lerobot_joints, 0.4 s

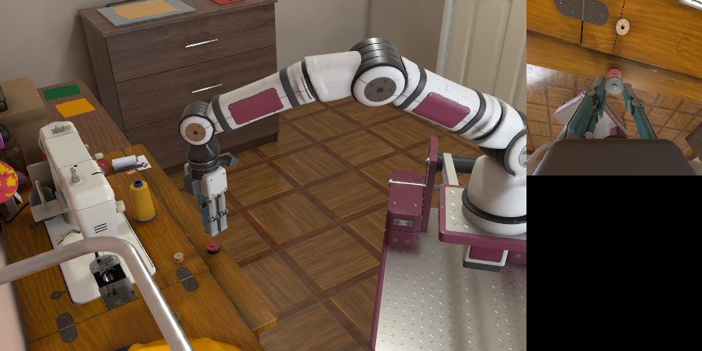R joints 58 53 -22 61 18 69 -47, 587 -623 81, -1 0 -100, -51 -86 1, 28. Torso joints 254. Camera 1448 -226 795, -80 -25 -54, -27 96 -5
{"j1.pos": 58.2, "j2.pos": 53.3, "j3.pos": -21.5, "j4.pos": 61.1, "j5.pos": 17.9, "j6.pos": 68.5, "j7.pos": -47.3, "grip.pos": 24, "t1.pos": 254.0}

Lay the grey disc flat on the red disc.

{"j1.pos": 58.3, "j2.pos": 55.1, "j3.pos": -21.0, "j4.pos": 62.3, "j5.pos": 18.3, "j6.pos": 65.6, "j7.pos": -47.5, "grip.pos": 1, "t1.pos": 254.0}
